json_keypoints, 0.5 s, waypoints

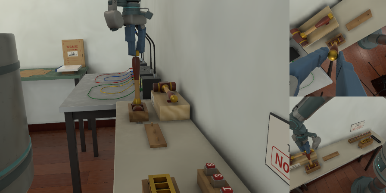R 700 15 1080, -1 0 -100, -97 22 1, 28. Base. Camera -140 -510 1155, 84 48 -24, 49 -87 -3
{"arm": {"points": [701.0, 15.2, 1200.5, 723.1, 9.8, 1080.3, 676.7, 20.5, 1080.7]}, "base": [0.0, 0.0, 0.000]}

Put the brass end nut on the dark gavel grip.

{"arm": {"points": [712.5, 26.4, 1202.4, 714.3, 6.6, 1082.4, 709.2, 46.1, 1082.4]}, "base": [0.1, 0.1, 0.000]}
